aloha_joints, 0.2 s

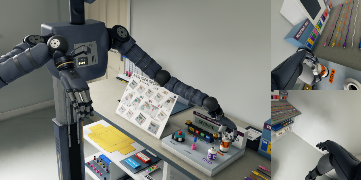R joints 68 61 -46 126 64 -96 53, 487 -257 458, 0 0 -100, 100 0 0, 96, tips 15 -12 123, 21 106 124, 4 106 125, -13 107 122, -28 104 102. L joints 40 31 -26 51 9 -61 57, 653 478 115, -1 0 -100, -65 -76 0, 33, tips 16 -20 124, 24 -68 125, 7 -69 125, -10 -42 56, -22 -41 51. Torso joints 917. Base. Camera 1260 -699 894, -69 62 -39, 66 75 3
[0.696, 0.535, -0.451, 0.887, 0.153, -1.069, 0.993, 0.35, 0.016, -0.020, 0.124, 0.024, -0.068, 0.125, 0.007, -0.069, 0.125, -0.010, -0.042, 0.056, -0.022, -0.041, 0.051, 1.184, 1.067, -0.796, 2.197, 1.112, -1.670, 0.922, 1.00, 0.015, -0.012, 0.123, 0.021, 0.106, 0.124, 0.004, 0.106, 0.125, -0.013, 0.107, 0.122, -0.028, 0.104, 0.102, 0.917, 0.000, 0.000, 0.000]

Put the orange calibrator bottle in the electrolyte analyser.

[0.692, 0.530, -0.456, 0.887, 0.138, -1.065, 1.005, 0.19, 0.017, -0.042, 0.119, 0.023, -0.058, 0.123, 0.006, -0.057, 0.121, -0.010, -0.042, 0.056, -0.021, -0.041, 0.051, 1.184, 1.067, -0.796, 2.197, 1.112, -1.670, 0.923, 1.00, 0.015, -0.012, 0.123, 0.021, 0.106, 0.124, 0.004, 0.106, 0.125, -0.013, 0.107, 0.122, -0.028, 0.104, 0.102, 0.917, 0.000, 0.000, 0.000]
